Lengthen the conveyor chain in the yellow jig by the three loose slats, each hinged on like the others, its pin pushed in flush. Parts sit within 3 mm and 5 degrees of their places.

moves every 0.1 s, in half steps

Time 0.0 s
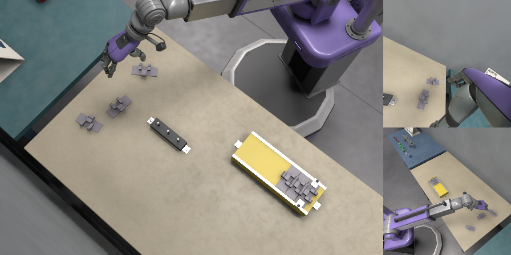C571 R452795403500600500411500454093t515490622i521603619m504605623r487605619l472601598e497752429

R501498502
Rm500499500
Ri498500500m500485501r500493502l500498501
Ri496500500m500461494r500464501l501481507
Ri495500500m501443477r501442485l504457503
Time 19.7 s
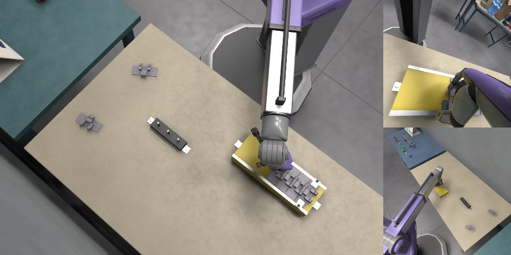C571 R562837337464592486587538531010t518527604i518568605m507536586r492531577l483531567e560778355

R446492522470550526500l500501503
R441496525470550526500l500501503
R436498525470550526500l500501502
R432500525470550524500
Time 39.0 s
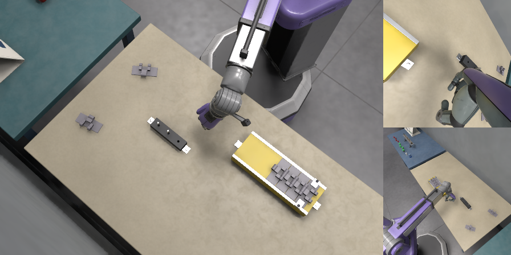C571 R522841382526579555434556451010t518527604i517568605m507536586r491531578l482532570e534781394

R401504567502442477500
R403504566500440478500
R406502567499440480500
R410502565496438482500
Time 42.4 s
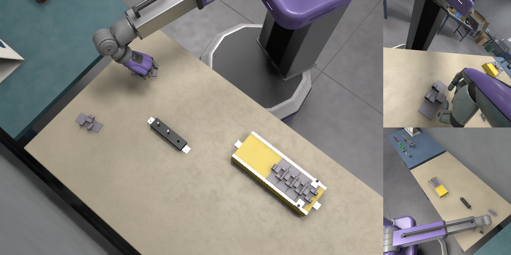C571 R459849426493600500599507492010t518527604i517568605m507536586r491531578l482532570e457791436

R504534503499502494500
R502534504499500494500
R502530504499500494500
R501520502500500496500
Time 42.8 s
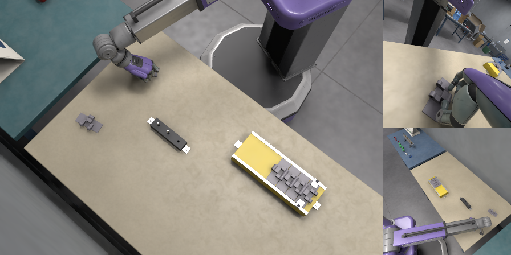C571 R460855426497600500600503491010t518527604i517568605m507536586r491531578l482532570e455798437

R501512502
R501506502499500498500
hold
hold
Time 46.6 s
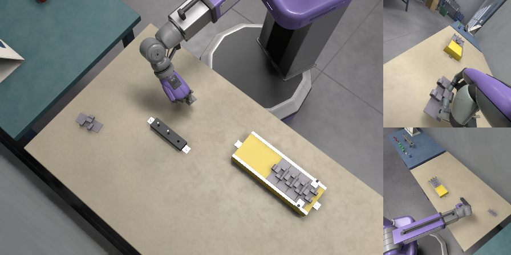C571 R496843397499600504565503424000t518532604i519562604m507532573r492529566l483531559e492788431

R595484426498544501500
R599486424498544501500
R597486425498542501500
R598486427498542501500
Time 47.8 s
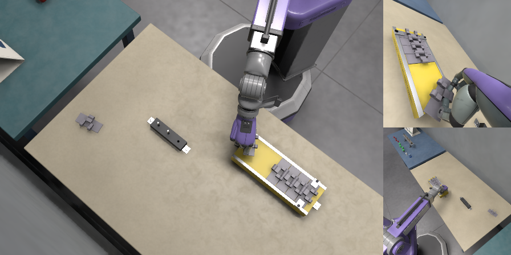C571 R549838354501600504482505402000t518532604i519562604m507532573r492529566l483531559e553783406

R561500452500542500500
R556502456500544500500
R550506462500548500500
R541510471498550501500
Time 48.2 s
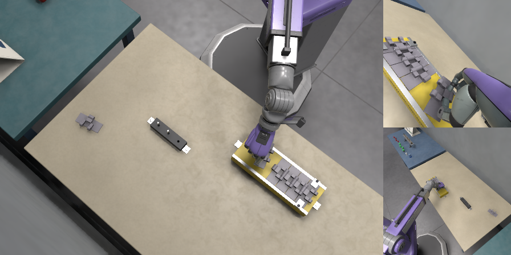C571 R560839345502600504453505412000t518532604i519562604m507532573r492529566l483531559e569783396

R526512480498544501500
R515512490500534500500
R505508497500520500500
R502504499500512500500
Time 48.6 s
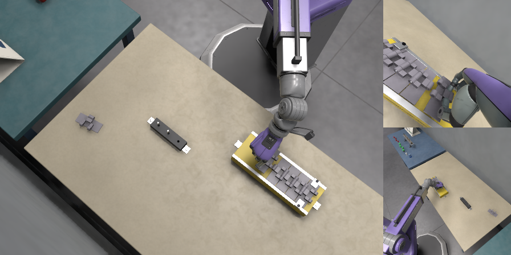C571 R563841343503600503435504424000t518532604i519562604m507532573r492529566l483531559e577786390

hold
hold
hold
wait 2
R499510503500500496500
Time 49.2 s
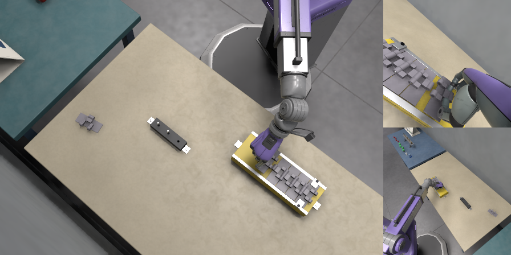C571 R563842343503600503434504425000t518532604i519562604m507532573r492529566l483531559e577786390

R500520500503500492500
R499522498503500492500
R498516496
R496510497499500498500
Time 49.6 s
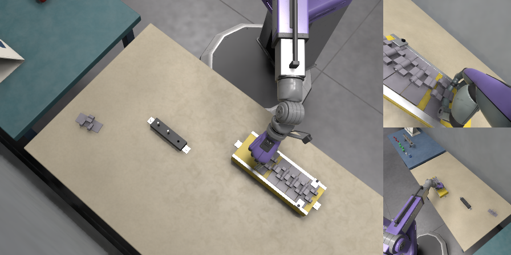C571 R563846342507600505434508425000t518532604i519562604m507532573r492529566l483531559e575789388

R496504497
R499500498498500501500
hold
R500500500496500502500
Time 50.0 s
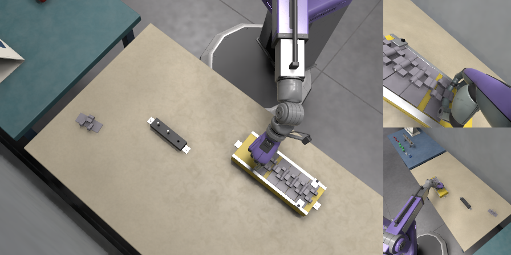C571 R563846342507600504434507425000t518532604i519562604m507532573r492529566l483531559e575790388

R498500501496500502500
R499500503
R501498502498500501500
R501500502496500502500
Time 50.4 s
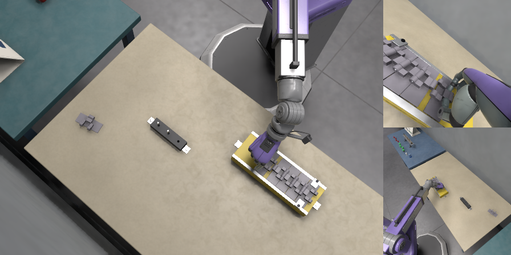C571 R563847342506600502434505425000t518532604i519562604m507532573r492529566l483531559e576790389

hold
R503500501
R506498499
R507498496t499502498m500500499
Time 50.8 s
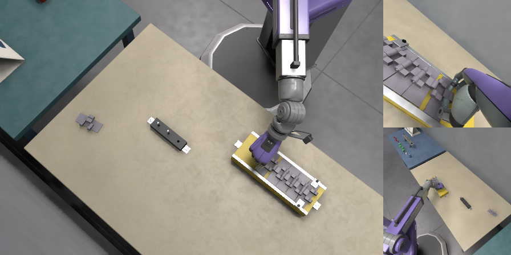C571 R564847341505600501434504425000t518532604i519562604m507532573r492529566l483531559e577791389

R507500496
R507498496
R507498496
hold
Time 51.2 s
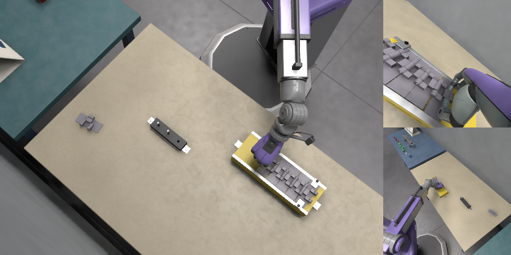C571 R565847340505600501434504425000t518532604i519562604m507532572r492529566l483531559e578791388

hold
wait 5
R498498501
hold
hold
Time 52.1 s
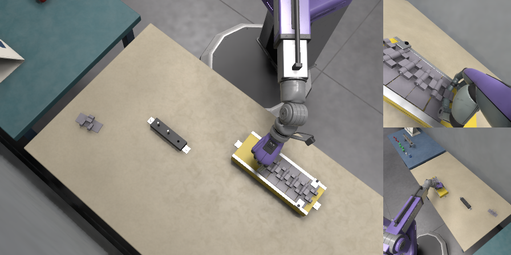C571 R565847340505600501434504425000t517532604i519562604m507532572r492529566l483531559e578791388

hold
Rt499501499i500497499r500500499
Rt501500500i500499500r500501500l500501500
Rt500499500i500501500r499500500l500500499
Rr500500499l500499500
R499500503t500499500i500501500l500499500
Rt500498500i500501500
Rt499495500i499505501
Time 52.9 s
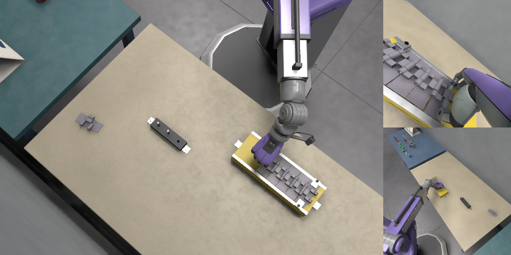C571 R565847340505600501434504425004t518529604i519564604m507532572r492529566l482531558e578791388

Rt500496500i499505501
Rt500498500i499505501
Ri499504501
Rt500501500i500504501
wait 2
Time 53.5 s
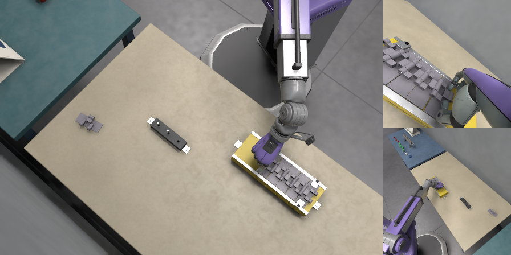C571 R565847340505600501434504425008t517527604i518569605m507532572r492529566l482531558e578791388

R498480501501500502500
R492460502502502504500
R464452509515508513500i500500501m500501504r500500503l501500502
R429458515529514523500i500498500m500502508r500500505l500501506
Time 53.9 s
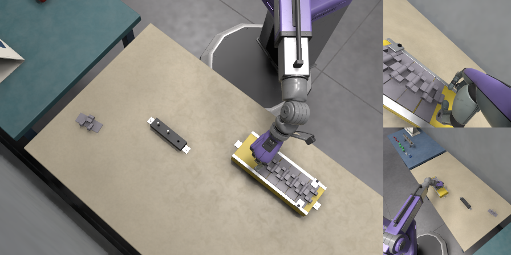C571 R560840341500600507432505427009t517527604i518570606m507533575r492529568l483530559e578786387

R402474519538518526500m500502509r500499506
R390488521538518528500m499503508r500500505l500501508
R383500525535516525500m499502506l500501506
R384504527532514524500m500501504r499501503l500501502
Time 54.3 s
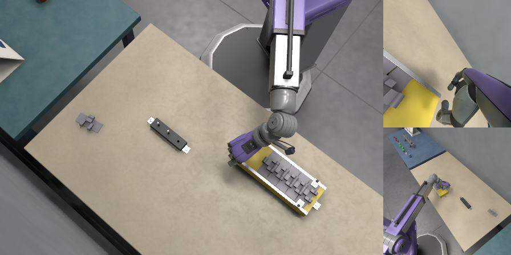C571 R538838347485594532423509437010t517527604i518569605m506536585r492529574l482532567e569783377

R382506527529514523500m500501502r499501502l500501502
R382508527529514523500m500501502l500501502
R383510529529514523500r500501502
R383512529529514523500
